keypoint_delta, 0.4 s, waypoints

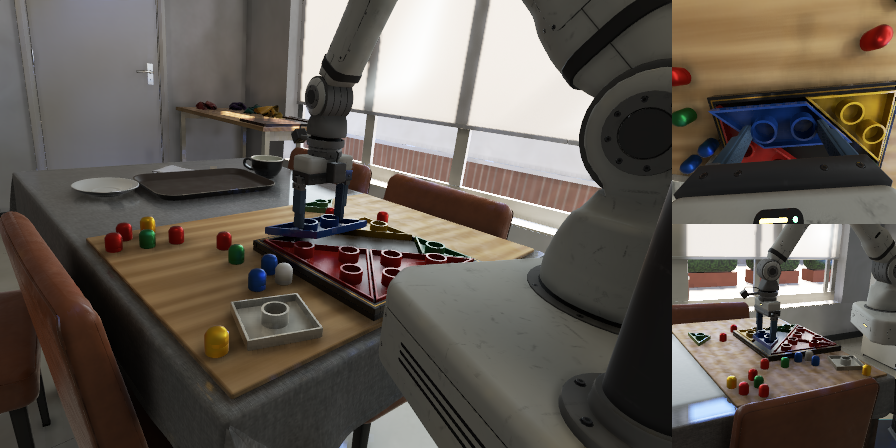R -10 251 788, 0 100 0, 72 0 69, 92. Camera 321, 3 32 95, 100 -9 0

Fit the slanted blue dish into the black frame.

R500504500509501509492501493
